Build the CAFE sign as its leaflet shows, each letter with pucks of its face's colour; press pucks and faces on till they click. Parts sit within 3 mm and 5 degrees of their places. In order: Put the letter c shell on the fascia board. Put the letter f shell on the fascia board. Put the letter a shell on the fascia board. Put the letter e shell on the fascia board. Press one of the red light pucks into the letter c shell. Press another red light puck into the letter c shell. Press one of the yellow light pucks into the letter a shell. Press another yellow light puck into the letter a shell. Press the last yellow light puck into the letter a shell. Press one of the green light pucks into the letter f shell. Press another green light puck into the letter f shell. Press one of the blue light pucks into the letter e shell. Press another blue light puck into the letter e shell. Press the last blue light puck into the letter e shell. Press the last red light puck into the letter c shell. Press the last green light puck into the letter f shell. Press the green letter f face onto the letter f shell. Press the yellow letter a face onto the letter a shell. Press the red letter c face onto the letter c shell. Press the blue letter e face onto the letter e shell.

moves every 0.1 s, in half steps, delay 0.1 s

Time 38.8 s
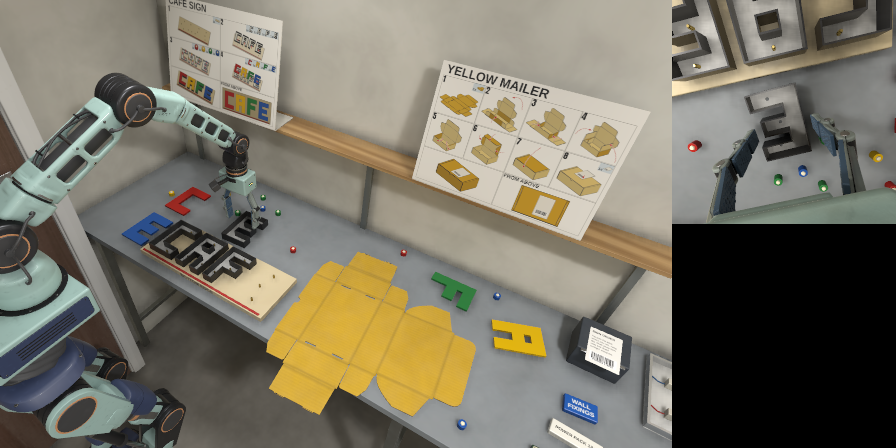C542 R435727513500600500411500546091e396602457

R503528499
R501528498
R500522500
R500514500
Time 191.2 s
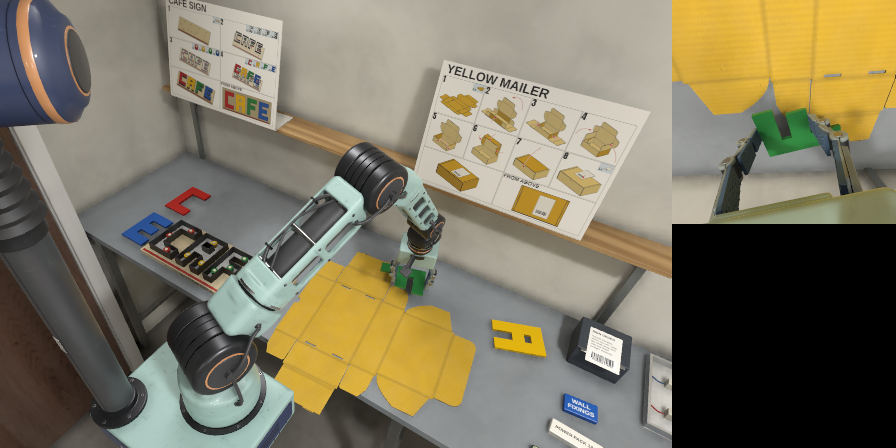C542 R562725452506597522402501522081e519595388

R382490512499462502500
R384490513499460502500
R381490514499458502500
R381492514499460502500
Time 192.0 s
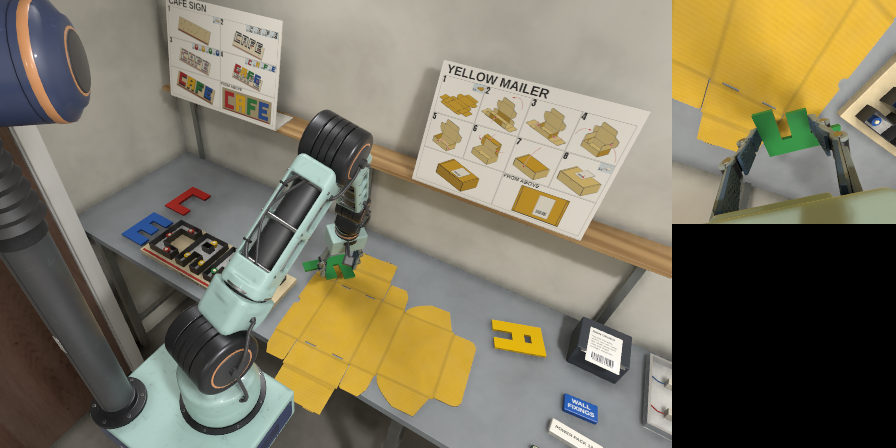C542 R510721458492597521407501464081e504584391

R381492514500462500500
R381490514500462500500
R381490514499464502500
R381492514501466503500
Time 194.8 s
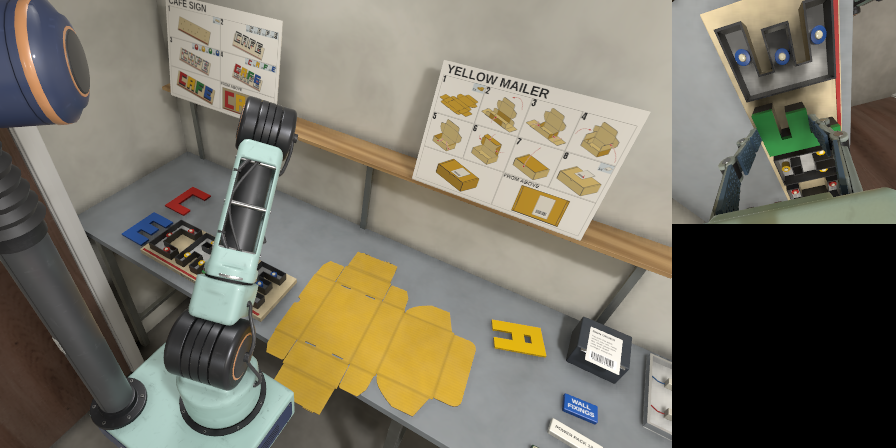C542 R439725466481597512449500414081e476588409

R500502500501500498510
R500500500501500498508
hold
hold
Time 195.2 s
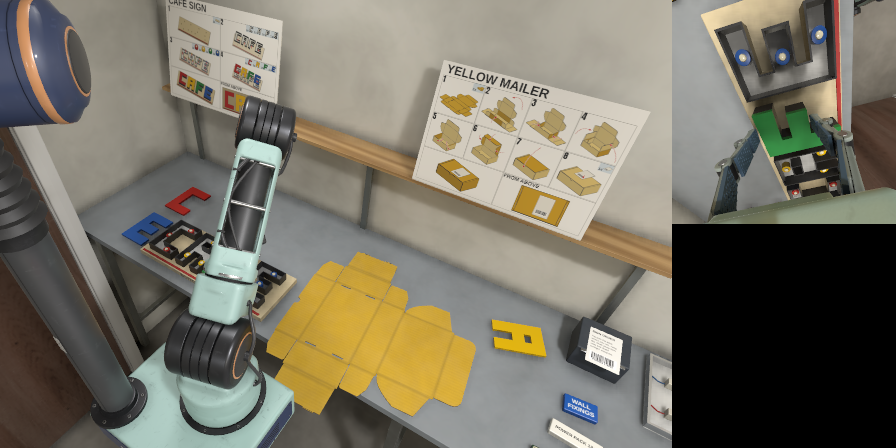C542 R439725466481598512449501414089e475588409

hold
hold
R500488500
R505478498500500500514
R529480492498500499500
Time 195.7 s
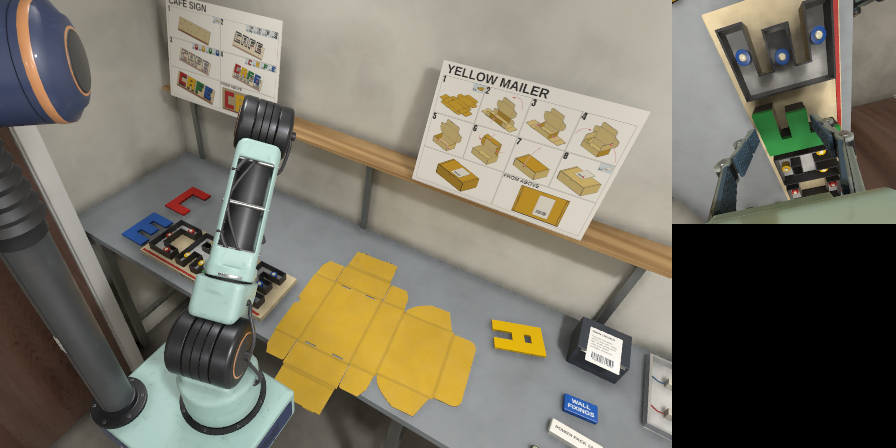C542 R439724466482598512449501414089e475587408

R557488484499498497500
R588496477498498495500
R607500473498496495500
R618504470497496492500
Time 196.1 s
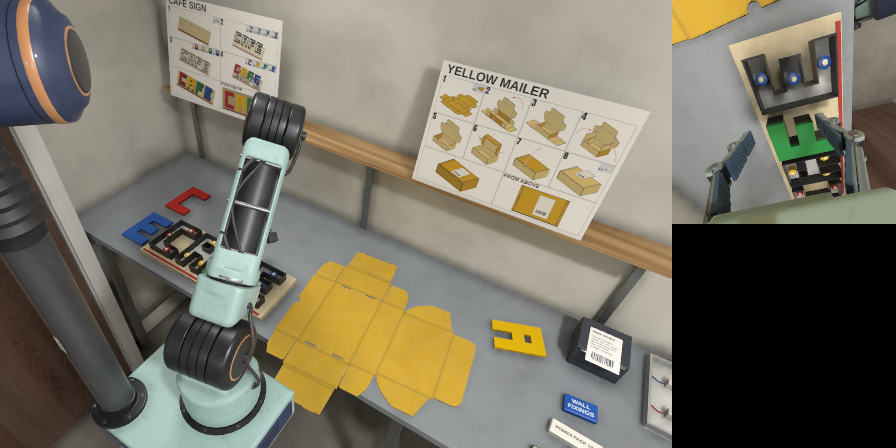C542 R451721463484598511450502414103e481584404

R622504467496496489500
R620502466496494489500
R623502468497494487500
R623504470497494487500
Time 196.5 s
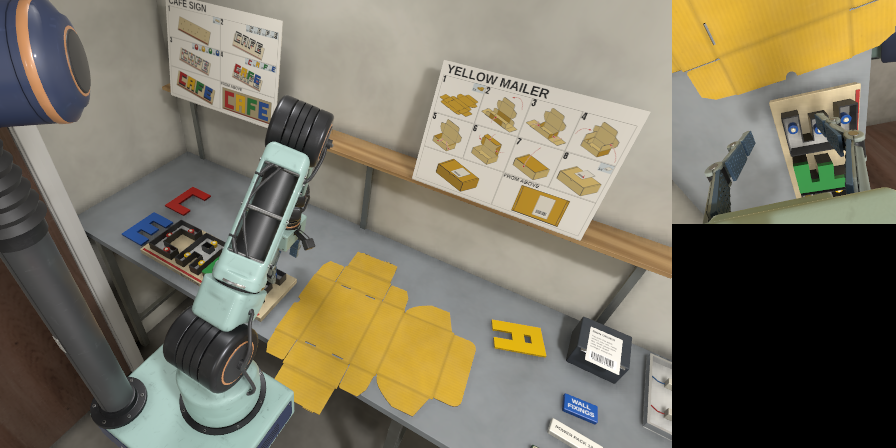C542 R477722456490599509453503412103e492582398

R621504469496494487500
R622502467494492486500
R621502469496492485500
R621504469496494485500
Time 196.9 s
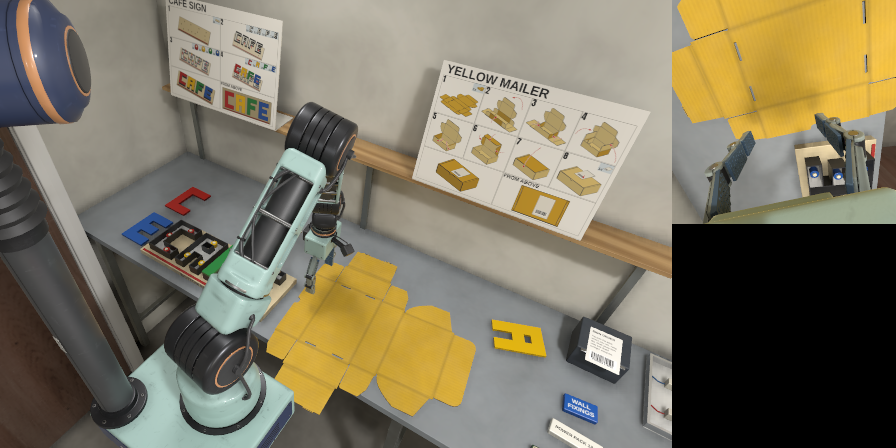C542 R503722449499600506459505409103e500582392

R623504470495494484500
R621502469495492484500
R621502469495492484500
R622504467494492486500
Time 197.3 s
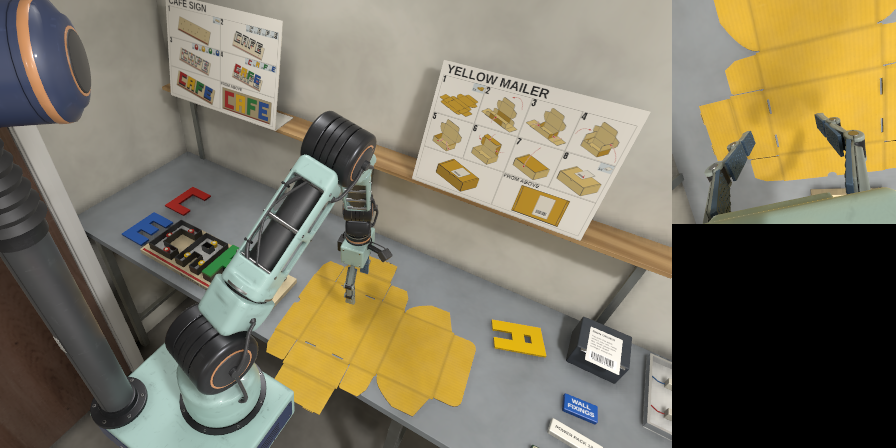C542 R530723443509600503464506407103e507584389

R621504469494492486500
R621504469495492484500
R621502469495494484500
R619504468494494486500
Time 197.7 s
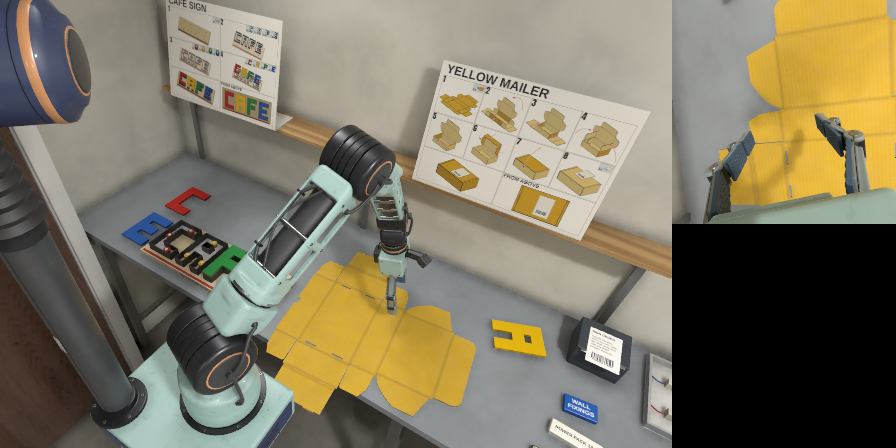C542 R560724435521598499472505404103e516590386

R621504469494494486500
R623504470496492487500
R621504469496492487500
R621504469496494487500
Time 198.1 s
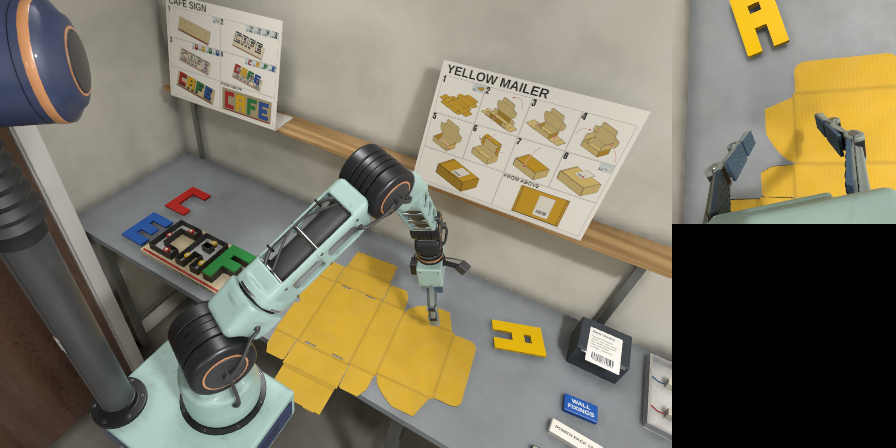C542 R583725429529596496476503403103e523596384

R623504470495496488500
R623504470496496489500
R621504469496494489500
R607504473498496490500
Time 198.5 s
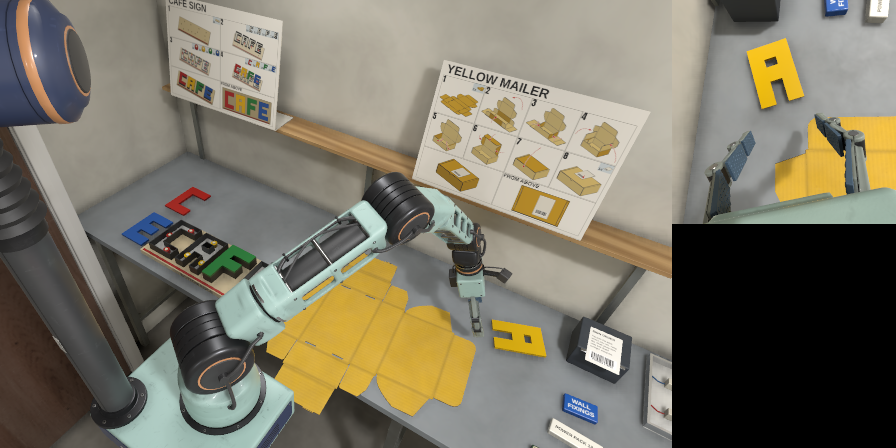C542 R610725422536593494480501402103e532607380

R588506481499498493500
R560510487498498495500
R537514494
R516510499
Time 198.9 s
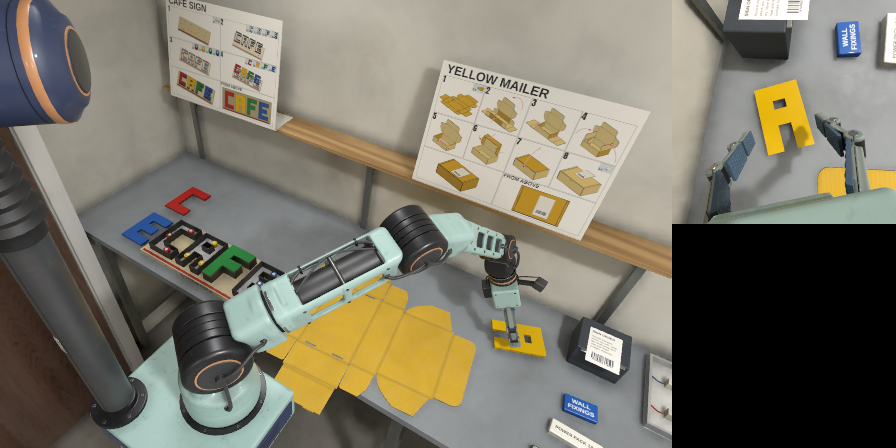C542 R629727417540591492482500402103e539620377

hold
hold
hold
R504510500
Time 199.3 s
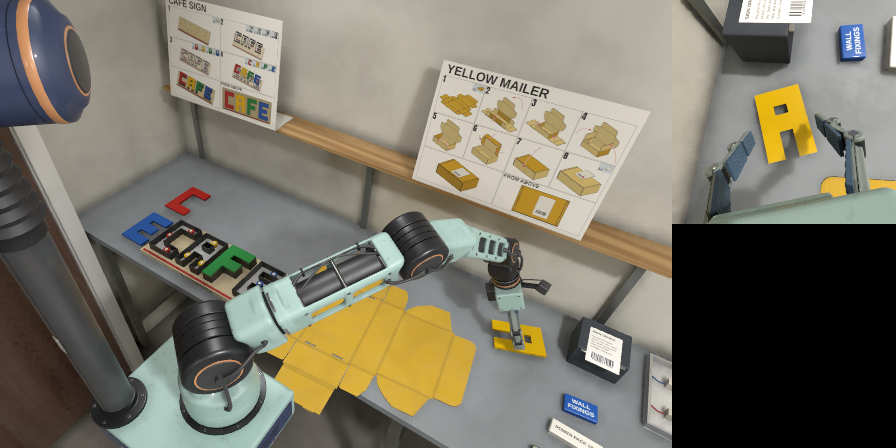C542 R631728416541591493483500402103e540622377

R509520500
R510526498
R510526498
R510520498
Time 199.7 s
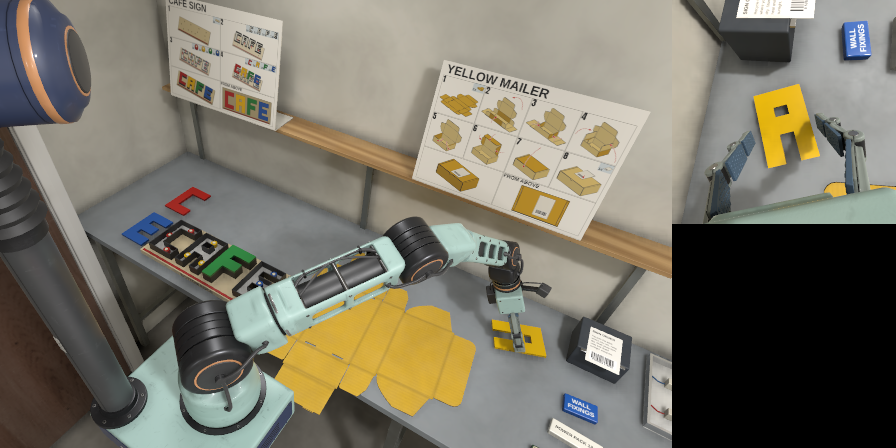C542 R633732416541591492483500402103e540626378

R507516499
hold
R500504500
hold
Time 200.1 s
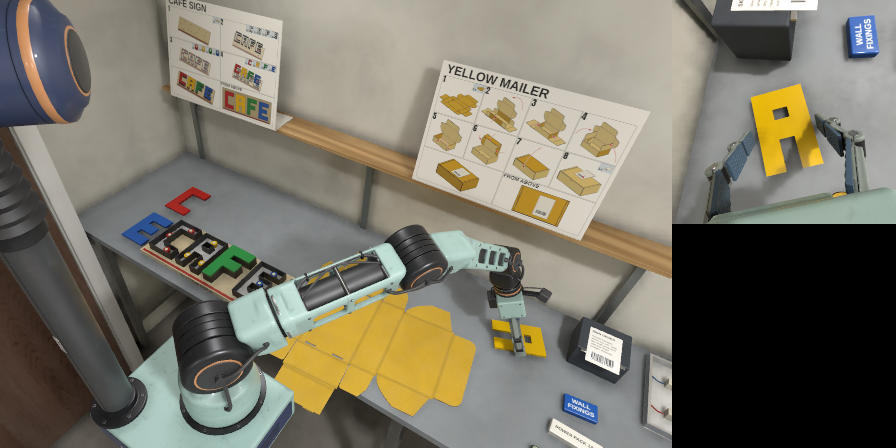C542 R634735416541591493482500402103e541630378

hold
R502500501500498500475
hold
hold
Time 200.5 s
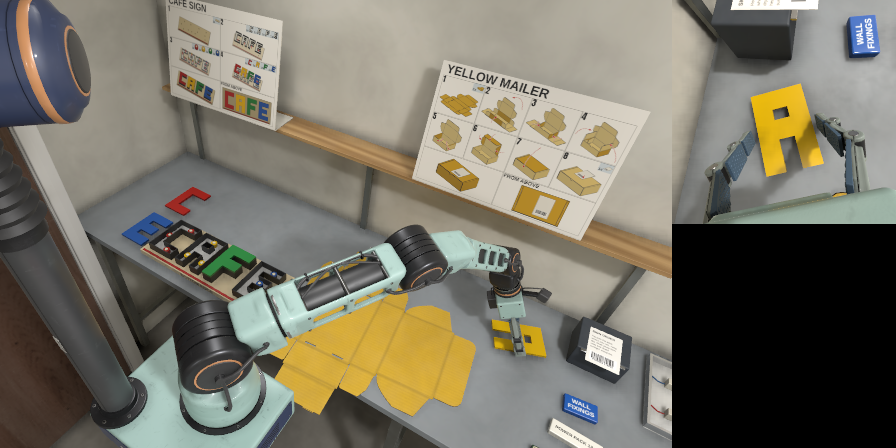C542 R634735416541591493483500401103e541630378

hold
hold
hold
hold
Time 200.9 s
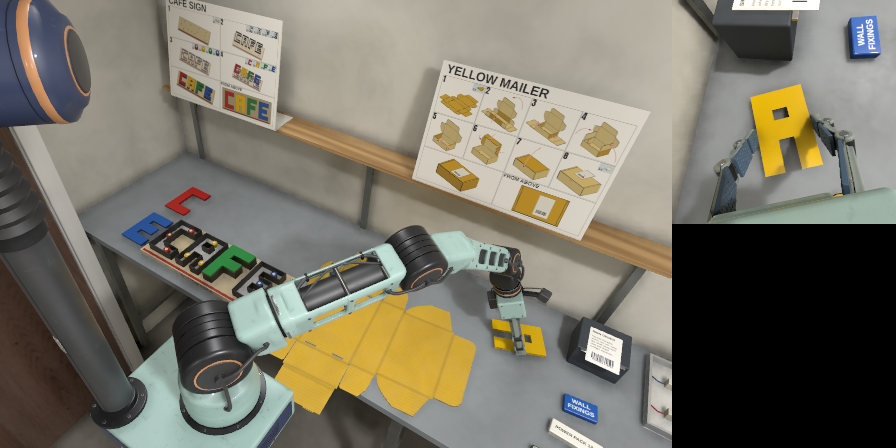C542 R634735416541591493483500401089e541630378

hold
R490484502
R478470504
R449468513500496500500
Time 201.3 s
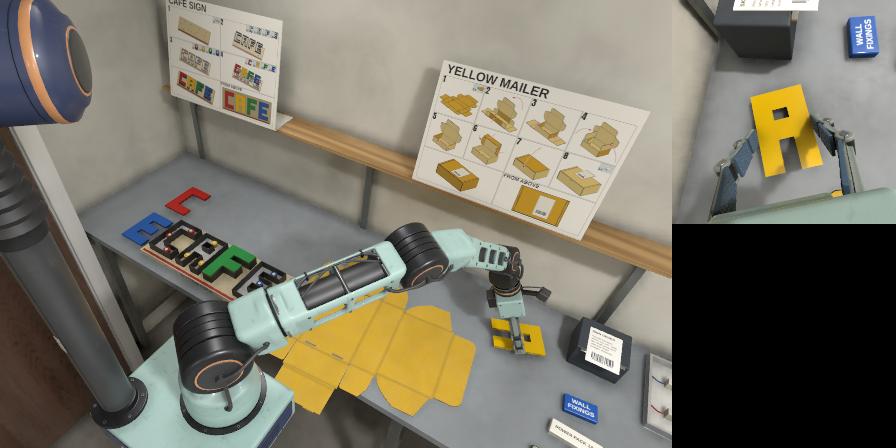C542 R633733416541591493483500401089e541628378

R420478521500492500500
R394484528498490499500
R382488530497488501500
R377492532499486502500
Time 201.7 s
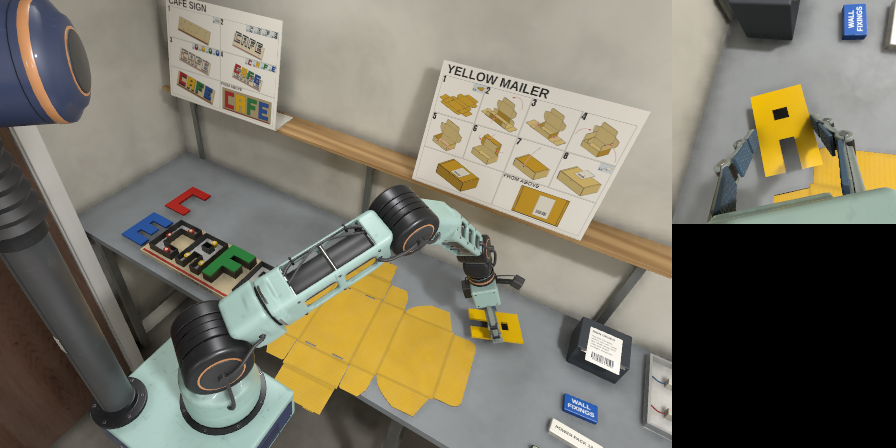C542 R614729421543590496490501401089e534611381

R377492530499484502500
R374492533499482502500
R377492532499482502500
R378494533497482501500
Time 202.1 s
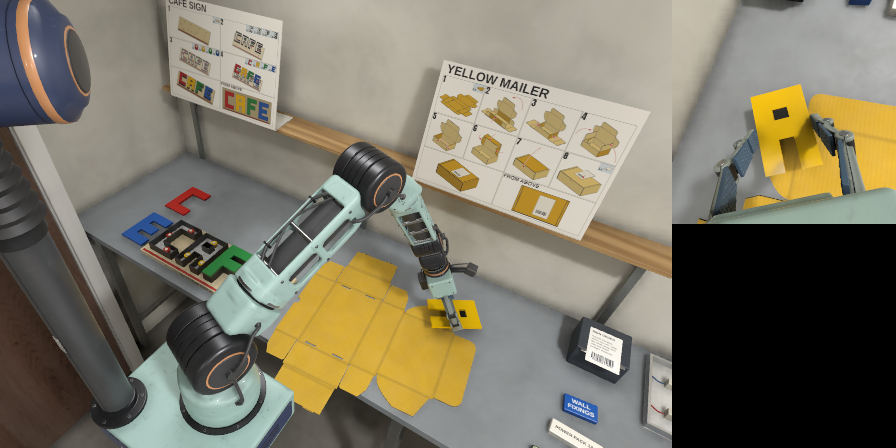C542 R587727428543590502503501400089e519596389

R378492533497482501500
R377492532499480502500
R375492531499478502500
R377494532498478499500
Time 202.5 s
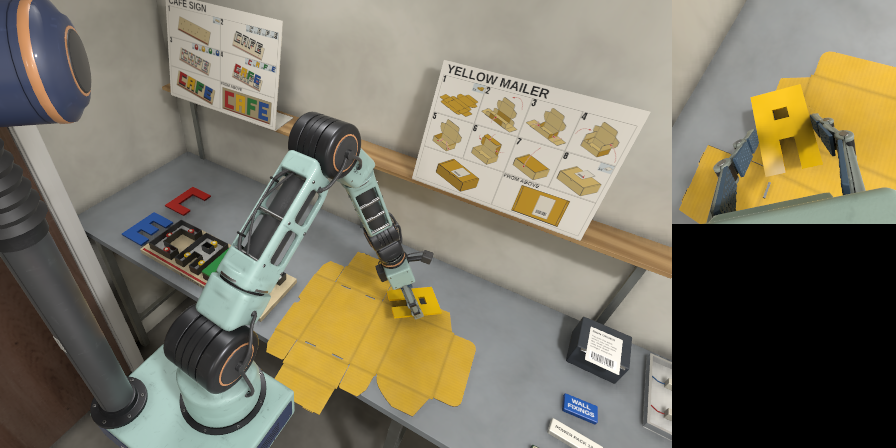C542 R560725435542591508518501402089e501588398

R376494534498478499500
R378492533500478500500
R379492531500478500500
R377494532500476500500
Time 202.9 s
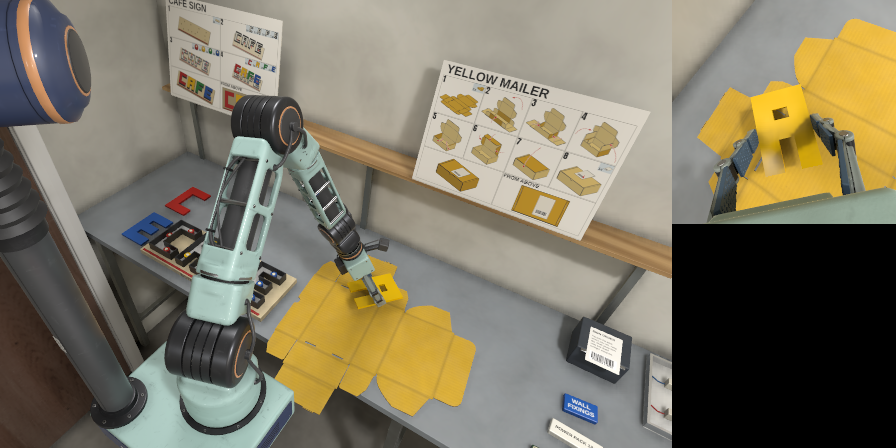C542 R533724442540591515534501406089e477583405

R377492532498476499500
R375492531500476500500
R377492532500476500500e426490483
R378494533499478502500e445490481
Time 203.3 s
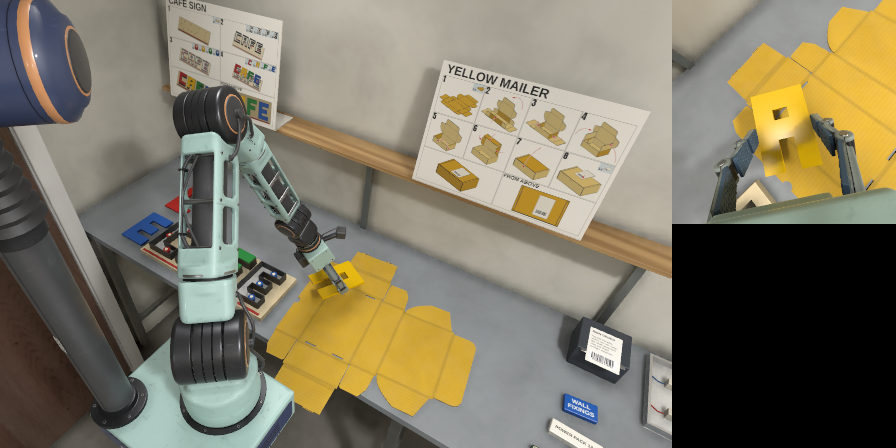C542 R506722449537590522551500414089e455581405

R376494534499478502500e457490479
R376494534500478500500e465490480
R378492533500478500500e472492484
R380492534499478502500e475496487
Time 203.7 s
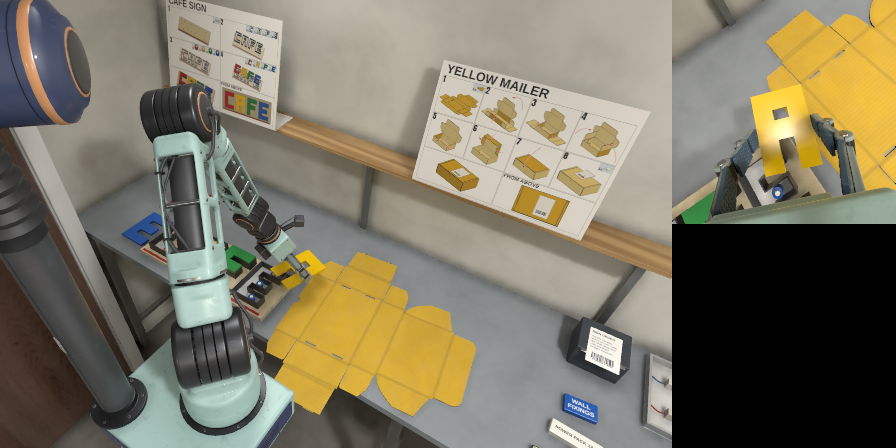C542 R479721456533590527564500423089e444579400

R378494533499478502500e478498491
R376492534502480501500e480502495
R378492533502482501500e479506498
R376492534500482500500e476512504
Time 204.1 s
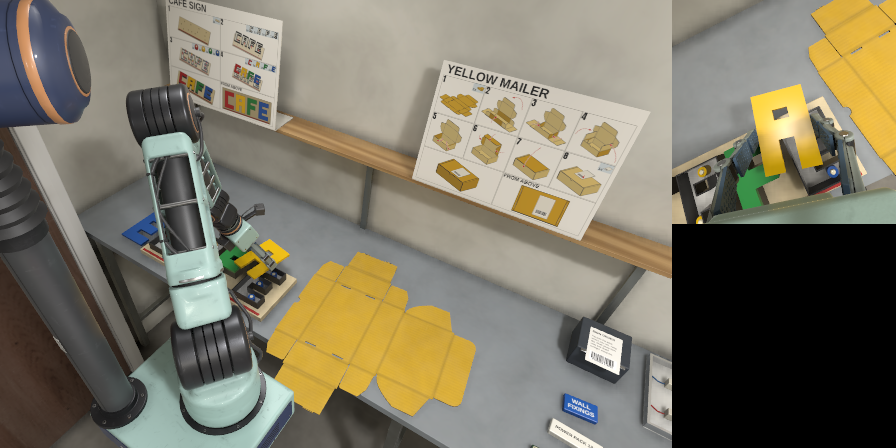C542 R452719463528591532575500434089e438579398

R377494535499482502500e474516507
R378494533501484503500e473520509
R381492532502486501500
R389496529502488501500
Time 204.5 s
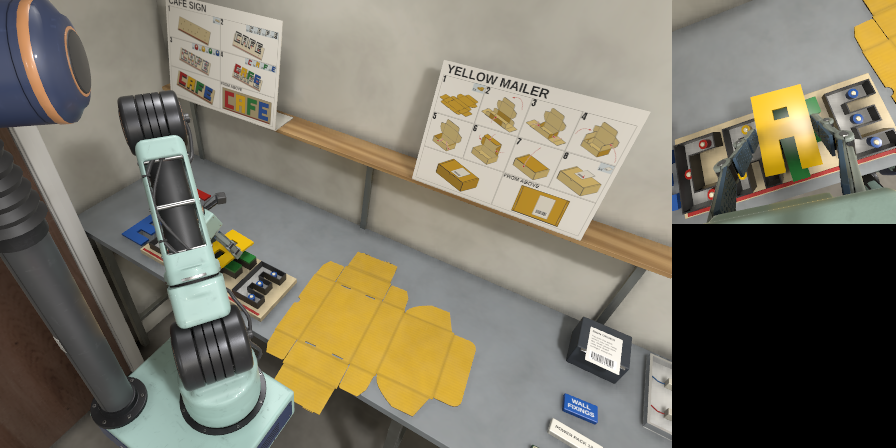C542 R426718471524591534583500444089e433583400

R410504524502490501500
R445516517
R474524507
R495516502
